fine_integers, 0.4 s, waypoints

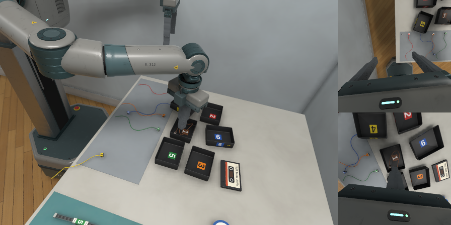R 769 -347 869, 0 0 -100, 83 -56 0, 0. L 644 9 1027, 0 0 -100, 0 -100 0, 128. Camera 779 -852 1397, -9 72 -69, 98 19 7
76874,-34684,86876,-27689,-14810,26,0,64403,903,102714,-31390,-12,33,12800

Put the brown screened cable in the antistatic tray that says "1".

78846,-33406,84194,-30249,-8641,-33,27,64429,897,102725,-31398,-15,23,12800
